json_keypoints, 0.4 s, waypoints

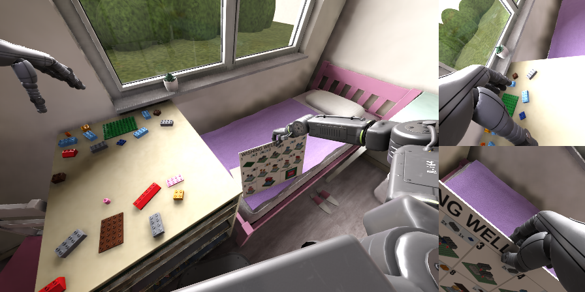R 555 -425 786, -9 -1 -100, 99 14 -9, 0, tips 12 33 104, 20 43 105, 4 43 105, -8 36 47, -18 35 43. L 510 249 1170, 0 0 -100, -92 39 0, 81, tips 13 10 103, 18 -89 104, 3 -90 105, -11 -90 102, -24 -88 86. Base. Head -14 48. Camera 130 -19 1339, 65 -16 -74, -24 -97 0
{"right": {"points": [565.8, -424.2, 905.8, 544.9, -426.3, 787.2, 564.6, -423.5, 785.4], "thumb": [12.4, 32.8, 104.1], "index": [19.9, 43.4, 105.5], "middle": [3.8, 43.4, 105.5], "ring": [-8.1, 35.8, 46.8], "little": [-18.4, 35.1, 42.5]}, "left": {"points": [509.6, 249.0, 1290.3, 463.7, 268.5, 1170.1, 556.4, 229.3, 1170.5], "thumb": [12.6, 10.4, 103.3], "index": [17.7, -89.1, 104.2], "middle": [3.3, -89.6, 105.2], "ring": [-10.5, -90.1, 102.1], "little": [-23.6, -87.9, 85.7]}, "base": [0.0, 0.0, 0.000], "head": [-0.245, 0.837]}

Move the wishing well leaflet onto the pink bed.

{"right": {"points": [591.9, -419.2, 898.5, 565.3, -423.0, 781.1, 584.9, -420.2, 778.3], "thumb": [14.3, 49.6, 97.2], "index": [17.7, 35.1, 102.1], "middle": [4.6, 35.5, 101.3], "ring": [-8.2, 35.4, 47.2], "little": [-18.0, 34.7, 43.3]}, "left": {"points": [509.0, 248.9, 1290.5, 463.0, 268.4, 1170.4, 555.7, 229.2, 1170.7]}, "base": [0.0, 0.1, -0.001]}
